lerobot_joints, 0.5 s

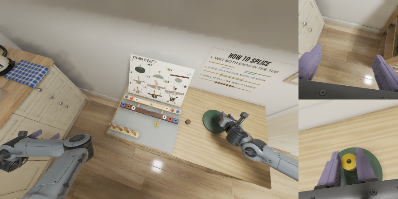R joints 31 74 -82 106 15 -46 -86, 476 -459 146, 72 -27 -64, -36 -93 0, 29. L joints 39 0 94 91 55 -94 19, 338 598 127, 67 -1 -74, -16 -98 -13, 94. Torso joints 717. Camera 221 2 888, 43 1 -90, 3 -100 0
{"right_j1.pos": 30.9, "right_j2.pos": 74.0, "right_j3.pos": -82.2, "right_j4.pos": 105.9, "right_j5.pos": 14.5, "right_j6.pos": -46.4, "right_j7.pos": -86.2, "right_grip.pos": 31, "left_j1.pos": 38.9, "left_j2.pos": -0.1, "left_j3.pos": 93.9, "left_j4.pos": 91.4, "left_j5.pos": 55.2, "left_j6.pos": -93.8, "left_j7.pos": 19.1, "left_grip.pos": 100, "t1.pos": 716.8}

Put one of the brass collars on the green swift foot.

{"right_j1.pos": 30.6, "right_j2.pos": 73.1, "right_j3.pos": -82.4, "right_j4.pos": 104.8, "right_j5.pos": 15.4, "right_j6.pos": -46.0, "right_j7.pos": -86.7, "right_grip.pos": 1, "left_j1.pos": 38.9, "left_j2.pos": -0.1, "left_j3.pos": 93.9, "left_j4.pos": 91.4, "left_j5.pos": 55.2, "left_j6.pos": -93.8, "left_j7.pos": 19.1, "left_grip.pos": 100, "t1.pos": 716.9}
